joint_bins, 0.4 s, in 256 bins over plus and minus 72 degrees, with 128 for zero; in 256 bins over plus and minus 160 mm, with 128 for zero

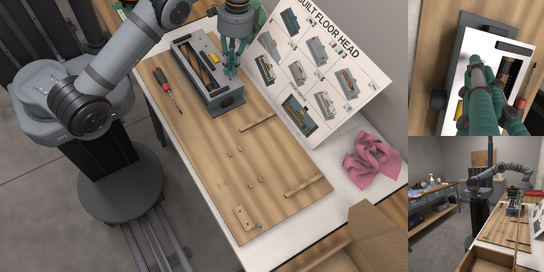R joints -24 -80 58 50 -41 100 15, 147 502 115, 22 -15 -96, 84 -48 26, 13. Torso joints 790. Base. Camera 652 127 894, -39 22 -89, 49 87 0

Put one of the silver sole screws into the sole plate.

130 127 130 128 129 125 129 6 128 128 128 128
